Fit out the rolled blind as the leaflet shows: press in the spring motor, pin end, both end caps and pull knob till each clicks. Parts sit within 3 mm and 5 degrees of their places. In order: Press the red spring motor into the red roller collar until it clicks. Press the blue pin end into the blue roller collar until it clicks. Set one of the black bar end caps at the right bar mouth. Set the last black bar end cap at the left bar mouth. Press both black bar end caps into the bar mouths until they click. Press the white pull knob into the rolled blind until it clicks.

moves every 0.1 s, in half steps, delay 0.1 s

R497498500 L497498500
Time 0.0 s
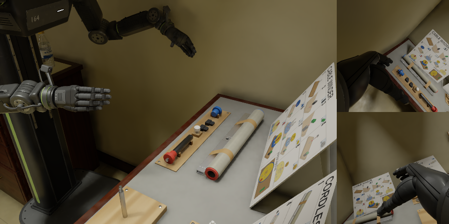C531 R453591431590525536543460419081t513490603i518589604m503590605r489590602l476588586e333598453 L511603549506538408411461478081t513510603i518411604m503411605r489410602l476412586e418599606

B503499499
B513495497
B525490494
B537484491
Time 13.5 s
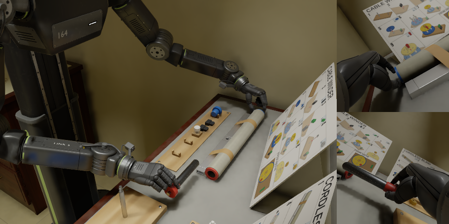C531 R498646398568573491563436455010t512524604i513554605m505538553r491535547l482535543e384603408 L580652502520587455425543550011t512477604i513444605m505463562r492466556l482467550e488595540

R543528468512500517500
R524516483507500511500
hold
hold
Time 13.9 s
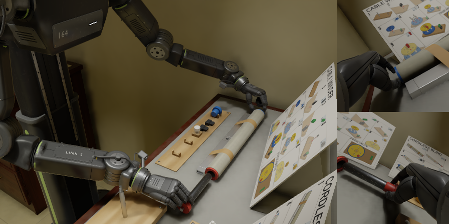C531 R506651392560580497568446450010t512524604i513554605m505538553r491535547l482535542e393603403 L580652502520587455425543550011t512477604i513444605m505463562r492466556l482467550e488595540

hold
hold
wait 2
R499500502
hold
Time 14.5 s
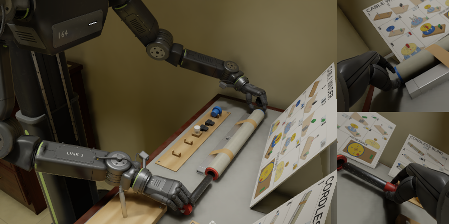C531 R506652391559580497569447450010t512524604i513554605m505538553r491535547l482535542e394602402 L580652502520587455425543550011t512477604i513444605m505463562r492466556l482467550e488595540

hold
hold
R501500508502498501500
R506500515 L498498499500500497500
R512500523
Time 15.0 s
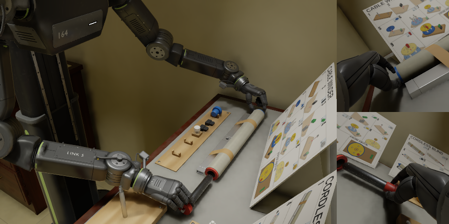C531 R506652392559581497569447450010t512524604i513554605m505538553r491535547l482535542e394603403 L580652502520587455425543550011t512477604i513444605m505463562r492466556l482467550e488595540

R517500529500498500500
R526500541 L497500500
R533498555
R542498567e543510532
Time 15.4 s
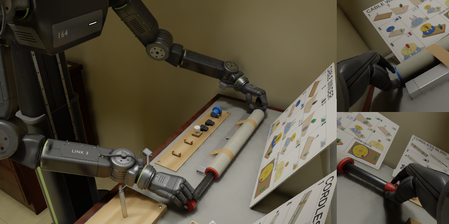C531 R509652396559581498570448451010t512524604i513554605m505538553r491535547l482535542e397603404 L580652502521587455426544550011t512477604i513444605m505463562r492466556l482467550e488595539

R547496576
R548498577
R547498573
R539498560
